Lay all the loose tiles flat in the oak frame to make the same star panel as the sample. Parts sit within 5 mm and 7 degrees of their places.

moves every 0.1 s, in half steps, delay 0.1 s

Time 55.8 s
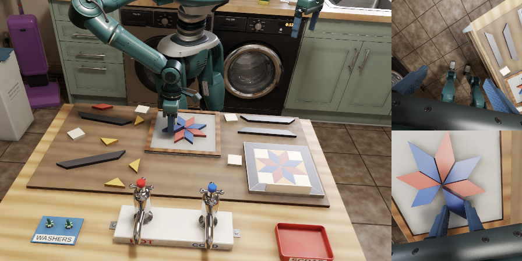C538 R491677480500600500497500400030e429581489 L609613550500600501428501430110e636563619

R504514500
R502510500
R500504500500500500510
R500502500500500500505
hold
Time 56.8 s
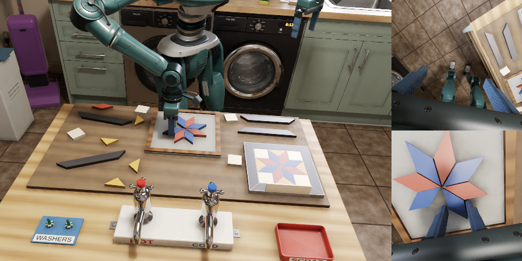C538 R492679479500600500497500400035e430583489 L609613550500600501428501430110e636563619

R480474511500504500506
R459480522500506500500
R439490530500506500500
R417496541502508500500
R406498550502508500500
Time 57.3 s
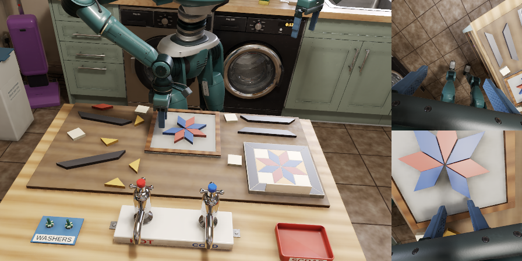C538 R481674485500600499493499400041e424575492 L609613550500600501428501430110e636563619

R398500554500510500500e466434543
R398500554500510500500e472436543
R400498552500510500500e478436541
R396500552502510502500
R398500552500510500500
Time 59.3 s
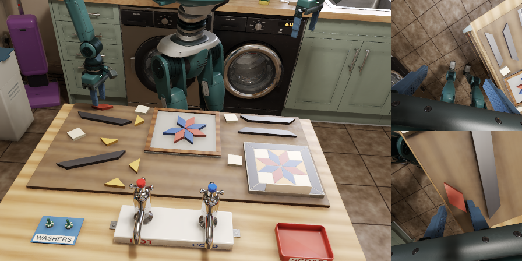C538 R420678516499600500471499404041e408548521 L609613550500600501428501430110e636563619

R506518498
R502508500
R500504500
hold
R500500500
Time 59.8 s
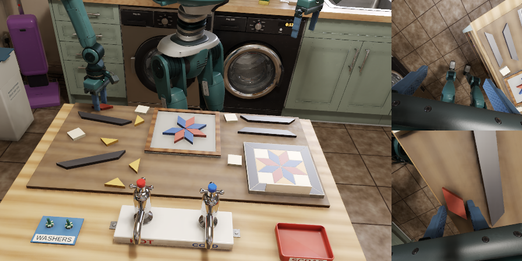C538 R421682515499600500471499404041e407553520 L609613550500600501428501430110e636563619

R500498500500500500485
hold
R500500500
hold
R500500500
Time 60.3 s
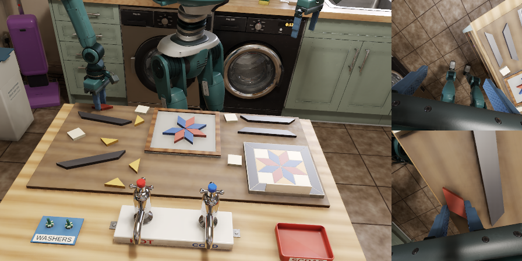C538 R421682515499600499471499404030e407553520 L609613550500600501428501430110e636563619

R500494500
R502486500
R510476498500502500500
R520470493500506500500
R539472484500510500500
R559480478500514500500
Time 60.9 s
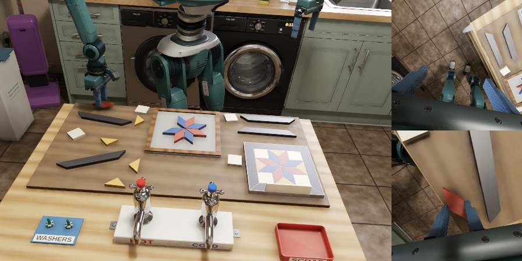C538 R423677514499600499469499405030e408549520 L609613550500600501428501430110e636563619

R579488469500518500500
R593494464500520500500
R599496462500520500500
R601496460498520498500
R599498460498520498500
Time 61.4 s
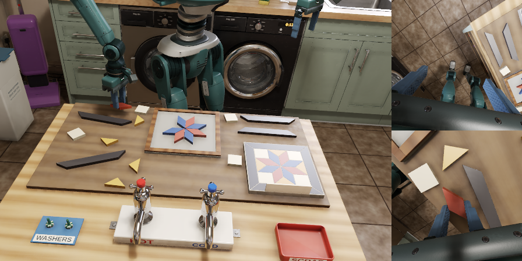C538 R444674507499600500455499411030e409554516 L609613550500600501428501430110e636563619

R599500462500520500500
R599502462500520500500
R599502462500520500500
R597502462500520500500
R597500462500520500500
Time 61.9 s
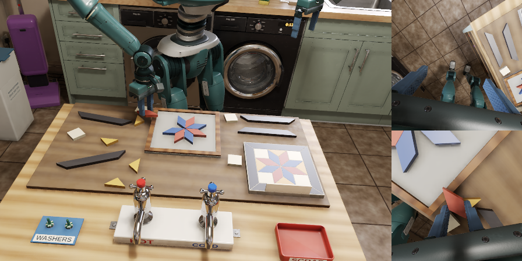C538 R470674497499600500439499421030e416568501 L609613550500600501428501430110e636563619

R587502467498518498500
R571504473498516498500
R547504482500512500500
R530502489500508500500
R514500493
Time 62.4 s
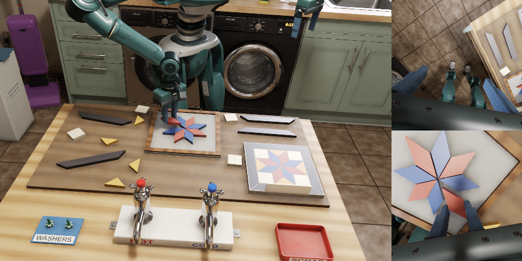C538 R490675489499600500428499431030e428577489 L609613550500600501428501430110e636563619

hold
R500500500
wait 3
R500506504
R500512506
R502514504
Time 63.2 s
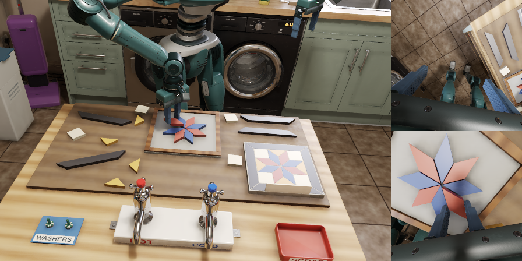C538 R492675489500600499427499432030e430578488 L609613550500600501428501430110e636563619

R502512500
R504510498502500500500
R504508498
hold
R500502500500500500510
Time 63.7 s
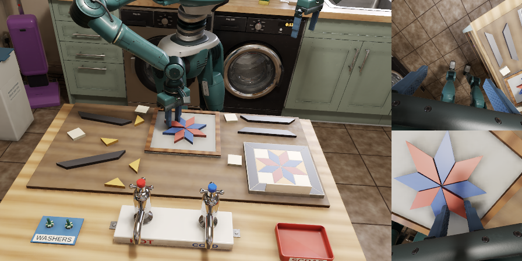C538 R492678489499600500427500432030e432580487 L609613550500600501428501430110e636563619

R500500500500500500505
hold
R500494500
R500488502
R492480506498506500500
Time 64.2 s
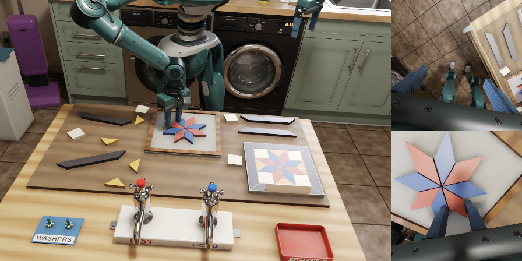C538 R492678489499600500427500432035e432580487 L609613550500600501428501430110e636563619

R484476513498516500519
R469480527500532500500
R454490542502544500500
R436498554502554500500
R428500563500562500500
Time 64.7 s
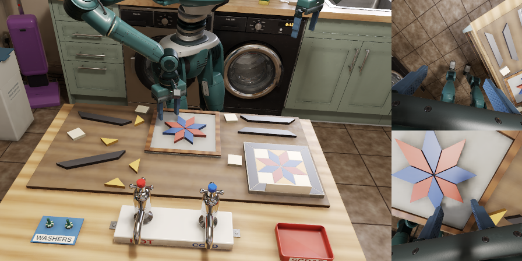C538 R486673494499600500414499448054e425576491 L609613550500600501428501430110e636563619

R425500569500564500500
R424500567500564500500e458466550
R432502559500560500500
R446502550500552500500
R461504535502538500500
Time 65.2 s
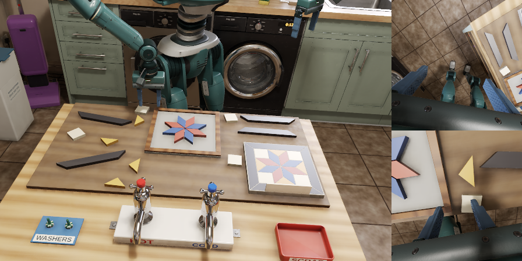C538 R468674510500600499400500502054e414566503 L609613550500600501428501430110e636563619

R477502521502524500500
R488502508
R496500504500504502500
hold
R502500500500500500500
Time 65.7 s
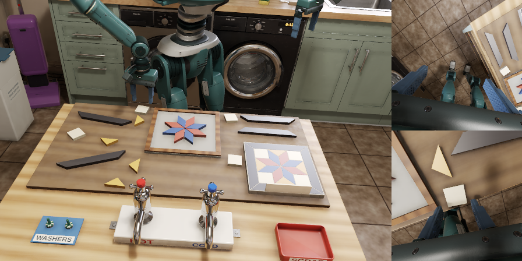C538 R462674516499600500402499521054e412564507 L609613550500600501428501430110e636563619

hold
hold
R498518492
R495532486
R495536484500498500500
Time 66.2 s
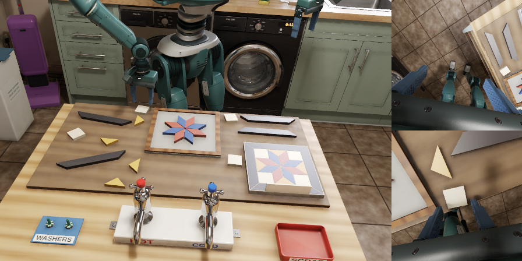C538 R461676515499600500402499521054e413565506 L609613550500600501428501430110e636563619

R498528488
R498518494
R500508498
hold
hold
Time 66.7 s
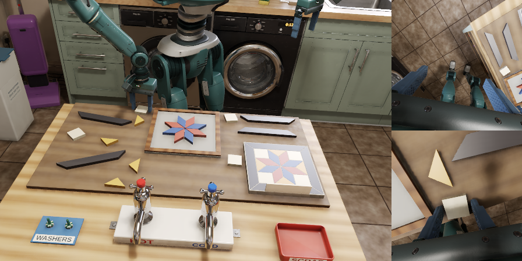C538 R461682513499600500402499521054e416568502 L609613550500600501428501430110e636563619

R500500500500500500486
hold
hold
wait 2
R500494500
R502486498
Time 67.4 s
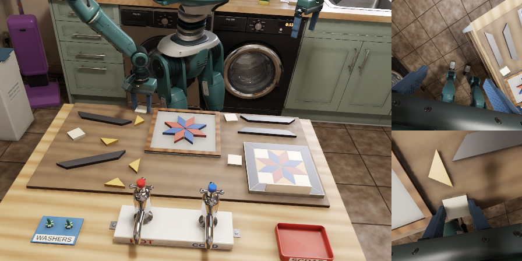C538 R461682513499600500402499521044e416568502 L609613550500600501428501430110e636563619

R514476493500498500500
R531470485500494500500
R561472468500490500500
R586482453500484500500
R602490446500482500500
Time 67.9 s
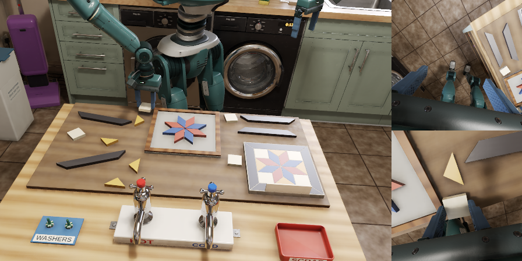C538 R467676509499600500401499517044e416568502 L609613550500600501428501430110e636563619

R598496446498482500500
R575498459498488500500
R547498474500492500500
R522498489
hold
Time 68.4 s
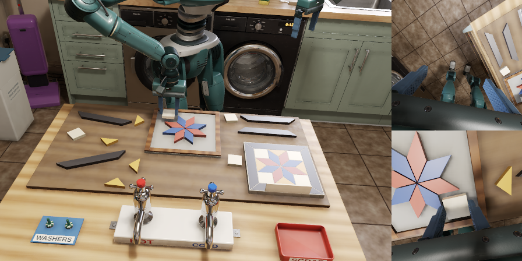C538 R488674498499600500400499504044e428577489 L609613550500600501428501430110e636563619

hold
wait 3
R498502500
hold
hold
hold
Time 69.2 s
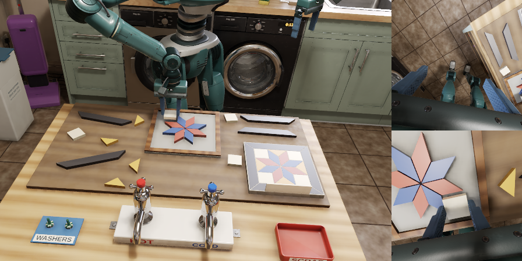C538 R489675498499600500400499503044e428577489 L609613550500600501428501430110e636563619

R500506502
R502514502
R502516500
R502512498
R502508498
R502508498
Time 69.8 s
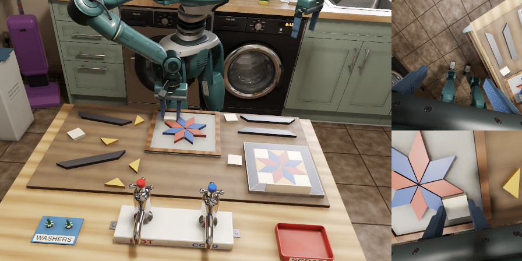C538 R489677498499600500400499504044e430579488 L609613550500600501428501430110e636563619

hold
R500502500500500500510
R500500500500500500505
hold
hold
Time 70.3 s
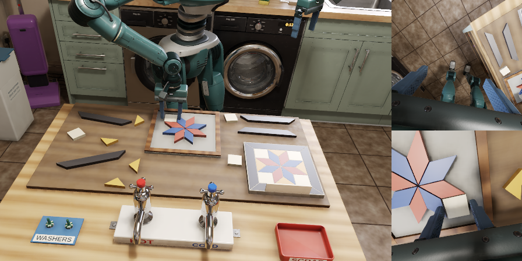C538 R490678498499600500400499504049e430579488 L609613550500600501428501430110e636563619

hold
R500494500
R498488500
R488480500
R470476501500502500486
R440482502
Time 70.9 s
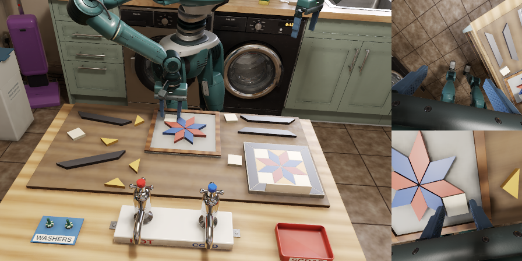C538 R489676497499600500400499503049e429578489 L609613550500600501428501430110e636563619

R414492501
R400500502e436452566
R402502502e446454566
R426502501e464464549
R454502502e479480531
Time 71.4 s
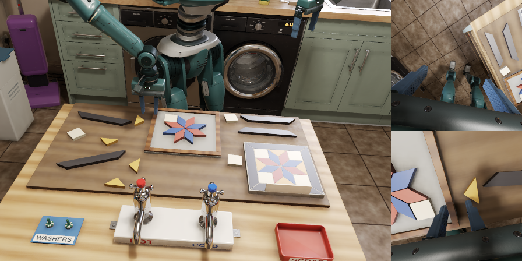C538 R470674498499600500400499504035e414567503 L609613550500600501428501430110e636563619

R478502501e492490512
Re498494502
hold
hold
R502516494500502500500
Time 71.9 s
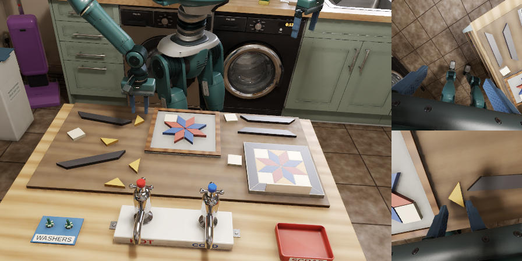C538 R461674498499600500400499504035e412564507 L609613550500600501428501430110e636563619

R501532486
R499536484
R500528488
R500516494
R500508500
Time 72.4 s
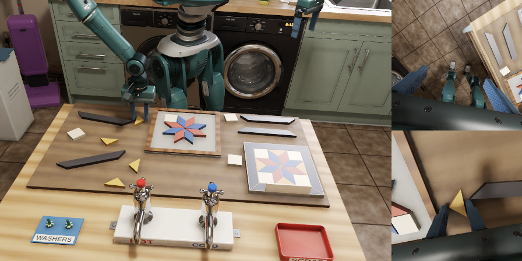C538 R462680495499600500400499505035e415567502 L609613550500600501428501430110e636563619

R500504500
hold
hold
R500500500500500500491
hold
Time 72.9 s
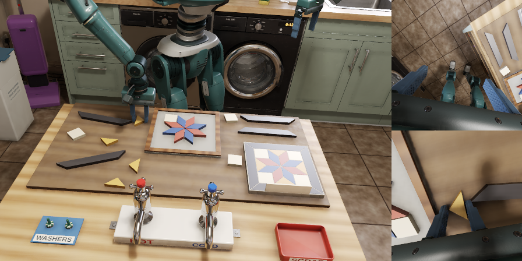C538 R462682495499600500400499505035e416568501 L609613550500600501428501430110e636563619

hold
hold
R500498500
R500492500
R502486500
R512476494
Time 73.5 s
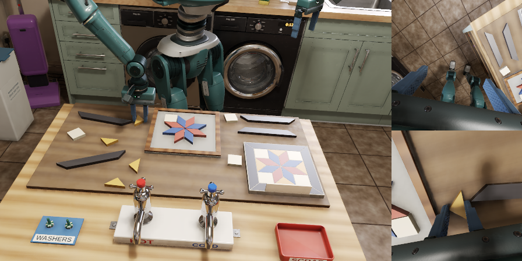C538 R462681495499600500400499505030e415568502 L609613550500600501428501430110e636563619

R530470487
R555474474
R579482463498498500500
R590490459
R586496459
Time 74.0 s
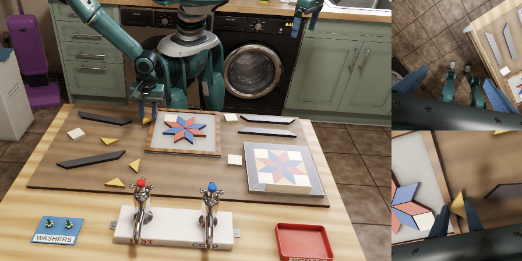C538 R470675492499600500400499505030e418570499 L609613550500600501428501430110e636563619

R567498469
R541498480
R518498491
hold
R502500500
